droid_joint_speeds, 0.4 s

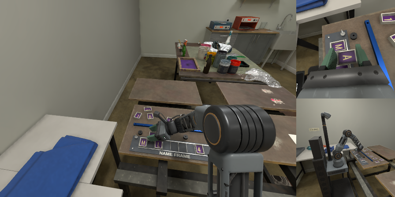R joints -11 25 119 -104 -55 -135, 450 224 59, 3 81 -59, 100 -3 0, 52. Torso joints 386. Base. Head 9 37. Camera 26 180 628, 78 12 -61, 15 -99 0

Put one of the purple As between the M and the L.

[-0.04, -0.03, 0.15, 0.06, 0.01, -0.16, 0.47, 0.000, 0.000, 0.000, 0.000, 0.00, 0.00]
